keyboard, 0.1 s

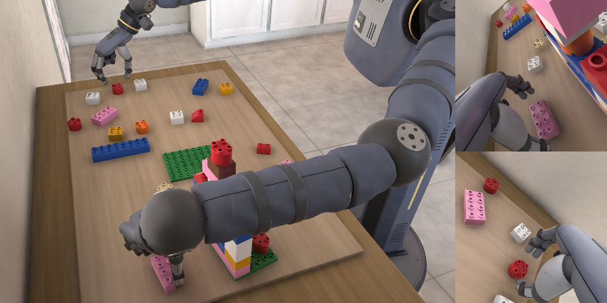R -308 517 997, 0 100 0, -92 0 -40, 44, tips 15 17 124, 24 76 125, 6 76 125, -10 40 66, -22 39 60. L -93 520 389, 0 100 0, 49 0 -87, 76, tips 15 -1 125, 24 -92 125, 6 -92 125, -10 -40 66, -21 -39 60. Base. Camera 576, 1 62 79, 100 -1 0

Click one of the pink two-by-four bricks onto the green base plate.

R> x1 L> f8 s1
